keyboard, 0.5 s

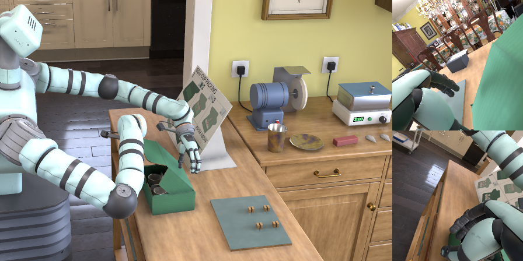R -189 930 1584, -22 98 4, 15 -1 99, 20, tips 13 23 105, 18 56 105, 3 56 105. L 17 973 1610, -6 93 -37, -54 28 79, 72, tips 13 3 104, 18 -81 105, 3 -82 105. Base. Camera 1106, 2 46 89, 100 -5 0

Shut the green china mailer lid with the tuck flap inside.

R> d13 r14 w3 e2 j10 x1
